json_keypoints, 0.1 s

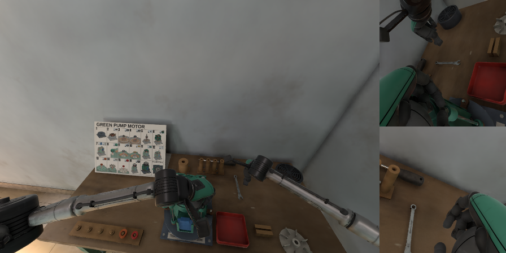R 509 -199 144, 0 0 -100, 94 -34 0, 12, tips 17 28 106, 17 66 108, 6 43 74, -10 40 66, -21 39 60. L 332 -5 215, 1 -1 -100, -70 71 -1, 0, tips 16 -36 106, 19 -57 108, 7 -45 70, -10 -41 62, -22 -40 56. Base. Camera 97 9 693, 82 9 -57, 11 -99 0
{"right": {"points": [508.3, -199.1, 264.4, 493.7, -193.6, 144.3, 523.8, -204.6, 144.4], "thumb": [17.1, 27.6, 106.5], "index": [17.3, 66.2, 107.6], "middle": [6.3, 43.2, 74.2], "ring": [-10.1, 40.1, 65.9], "little": [-21.0, 39.4, 59.6]}, "left": {"points": [330.9, -4.7, 335.2, 325.2, 1.8, 215.1, 339.3, -12.4, 215.3], "thumb": [15.8, -36.3, 106.5], "index": [18.5, -56.6, 108.5], "middle": [6.5, -44.5, 70.2], "ring": [-9.8, -40.9, 62.0], "little": [-21.5, -40.3, 55.6]}, "base": [0.0, 0.0, 0.000]}

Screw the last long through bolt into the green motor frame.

{"right": {"points": [509.0, -198.7, 264.1, 494.2, -193.3, 144.0, 524.6, -204.4, 144.1], "thumb": [16.5, 27.9, 106.4], "index": [17.0, 66.3, 108.0], "middle": [6.3, 43.3, 74.4], "little": [-20.7, 39.5, 59.7]}, "left": {"points": [332.7, -3.3, 333.5, 326.9, 3.4, 213.5, 341.0, -10.8, 213.6], "thumb": [16.4, -48.4, 100.2], "index": [21.4, -45.6, 103.4], "middle": [6.5, -44.6, 69.9], "ring": [-9.8, -40.9, 62.1], "little": [-21.3, -40.4, 55.6]}, "base": [-0.1, -0.1, 0.000]}
